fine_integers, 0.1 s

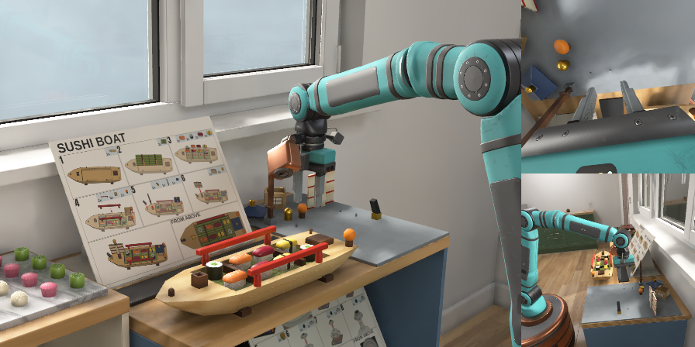R 800 -122 88, 0 0 -100, -97 -23 0, 44. Camera -448 1062 596, 74 -62 -25, -64 -77 2
79974,-12229,8786,-24618,19483,38,4379

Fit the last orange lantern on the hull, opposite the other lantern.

85730,-16744,8114,-24841,19206,69,4379
